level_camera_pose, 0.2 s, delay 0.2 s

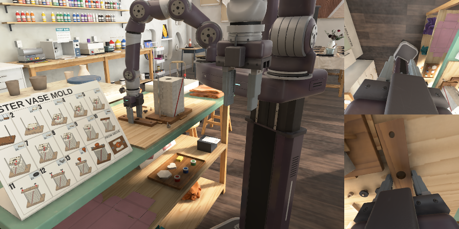R -194 421 1129, 0 100 0, -53 0 -85, 54. L 139 151 494, 0 100 1, -76 0 65, 42. Base. Camera 1307, -1 34 94, 100 3 0
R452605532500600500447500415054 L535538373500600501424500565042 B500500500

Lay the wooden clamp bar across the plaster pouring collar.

R451605532500600500447500415040
